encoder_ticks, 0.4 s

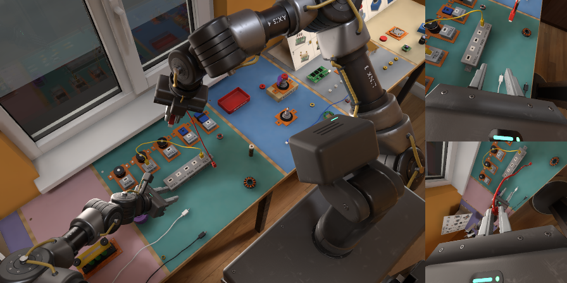R joints 136 5 -98 96 -69 27 52, 494 25 513, 29 20 -93, -63 -69 -35, 13. L joints 88 37 -122 103 -15 7 -110, 513 96 132, 8 -71 -70, -99 -11 0, 40. Torso joints 758. Base. Camera 32 243 1130, 46 -33 -83, -64 -77 -5
3595,2109,935,3143,1264,2354,2636,13,3044,2467,657,3221,1881,2131,793,40,758,0,0,2048

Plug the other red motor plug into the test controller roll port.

3598,2110,942,3154,1262,2354,2647,0,3042,2403,650,3167,1877,2183,771,40,758,0,0,2048
